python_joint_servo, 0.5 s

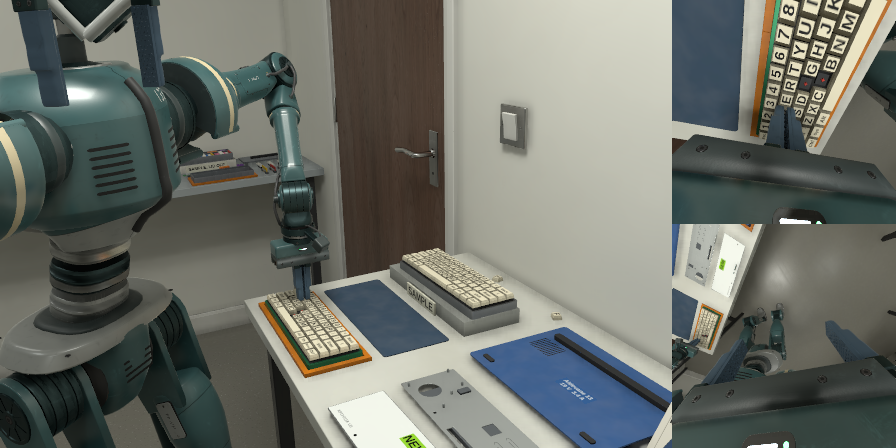R joints 161 49 -121 101 -43 108 -133, 329 -255 551, 0 0 -100, 0 -100 0, 110. L joints 29 98 -90 136 -137 46 -167, 161 369 43, 0 0 -100, -70 -71 1, 3. Torso joints 473. Base. Camera 752 -693 599, -41 86 -32, 91 41 -6
right.servo_j([2.810, 0.851, -2.110, 1.762, -0.747, 1.893, -2.314])
right.gripper.move(0.110)
left.servo_j([0.515, 1.707, -1.569, 2.366, -2.386, 0.811, -2.917])
left.gripper.move(0.003)
torso.move(0.473)
base.move(0.000, 0.000, 0.000)

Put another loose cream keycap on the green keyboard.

right.servo_j([2.811, 0.849, -2.109, 1.758, -0.745, 1.895, -2.315])
left.servo_j([0.515, 1.722, -1.561, 2.382, -2.375, 0.815, -2.925])
left.gripper.move(0.007)
